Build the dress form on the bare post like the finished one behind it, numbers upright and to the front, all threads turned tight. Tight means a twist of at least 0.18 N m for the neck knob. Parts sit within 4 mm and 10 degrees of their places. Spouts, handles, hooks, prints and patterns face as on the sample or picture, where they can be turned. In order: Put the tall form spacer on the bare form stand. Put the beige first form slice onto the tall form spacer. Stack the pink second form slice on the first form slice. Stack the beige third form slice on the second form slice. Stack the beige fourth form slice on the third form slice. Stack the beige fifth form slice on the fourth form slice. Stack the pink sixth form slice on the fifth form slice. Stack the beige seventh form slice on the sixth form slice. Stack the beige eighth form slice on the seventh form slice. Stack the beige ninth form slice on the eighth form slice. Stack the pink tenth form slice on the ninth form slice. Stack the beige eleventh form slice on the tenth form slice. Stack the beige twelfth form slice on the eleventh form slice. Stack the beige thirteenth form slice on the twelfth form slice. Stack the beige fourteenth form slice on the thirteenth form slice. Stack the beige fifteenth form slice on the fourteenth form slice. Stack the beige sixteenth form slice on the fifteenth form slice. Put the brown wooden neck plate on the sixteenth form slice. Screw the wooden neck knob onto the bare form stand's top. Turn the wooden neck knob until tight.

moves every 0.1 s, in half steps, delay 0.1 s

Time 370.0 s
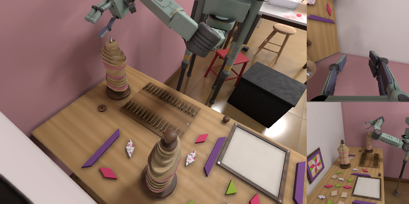C549 R452571401447539425477408469062e550572391

B560489501
B552491501
B542493501
B531494501
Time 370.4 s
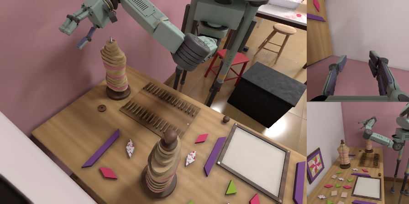C549 R438571381447539424477408468062e536572371

B518496501
hold
hold
hold
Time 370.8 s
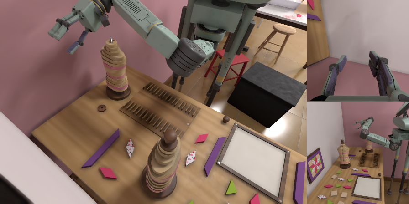C549 R435571375447539424478408468062e531572363

hold
hold
hold
R501510501
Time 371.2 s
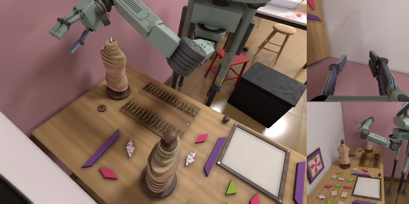C549 R435571375447539424478408469062e531572363

R503526503501502499500
R503548506507502496500
R506564508514500491500e497524492
R508584512523500484500e504512493
